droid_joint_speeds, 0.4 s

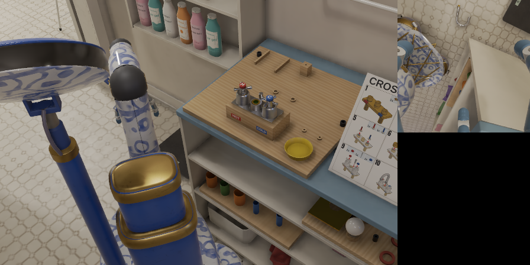R joints 5 11 5 103 -1 66 64, 470 1 746, 0 0 -100, 45 -89 0, 134, tips 0 -75 147, 65 37 147, -65 37 147. Torso joints 210. Base. Camera -778 -37 1799, 71 -10 -70, -23 -97 -10

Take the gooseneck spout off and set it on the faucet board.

[0.00, 0.00, 0.00, 0.00, 0.00, 0.01, 0.00, 0.06, 0.000, 0.000, 0.000, 0.000, 0.000, 0.000, 0.000, 0.000, 0.000, -0.090, 0.000, 0.000, 0.000]
